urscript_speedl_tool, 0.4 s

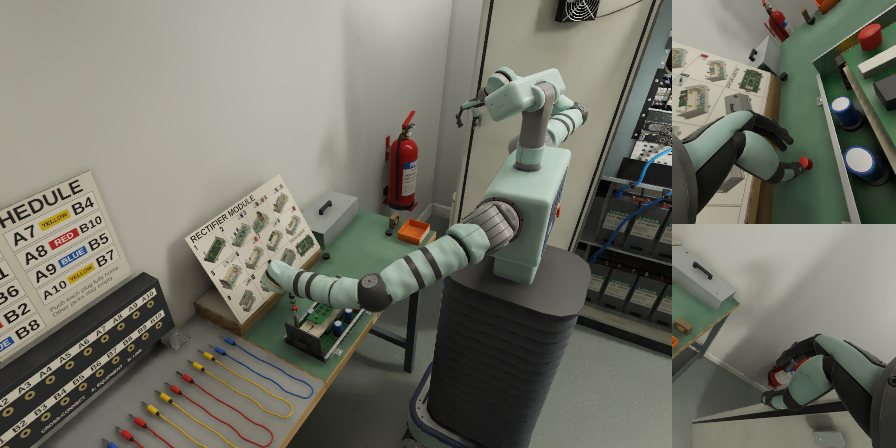R 462 624 1518, 0 100 0, -74 0 68, 39, tips 13 14 105, 20 64 106, 5 65 105. L -165 942 966, 1 100 0, -4 0 -100, 25, tips 12 -20 104, 20 -58 105, 6 -59 105. Base. Camera 995, -2 57 82, 100 4 0

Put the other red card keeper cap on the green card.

speedl(in_tool([0.000, 0.000, 0.000, 0.00, 0.00, 0.00]), a=5) # right
rq_move(133) # right
set_thumb([0.000, 0.000, 0.000]) # right
set_index([0.000, 0.000, 0.000]) # right
set_middle([0.000, 0.000, 0.000]) # right
speedl(in_tool([-0.002, 0.001, 0.016, 0.00, 0.00, 0.00]), a=5) # left
rq_move(173) # left
set_thumb([0.000, 0.000, 0.000]) # left
set_index([0.000, 0.000, 0.000]) # left
set_middle([0.000, 0.000, 0.000]) # left
set_base([0.000, 0.000, 0.000])
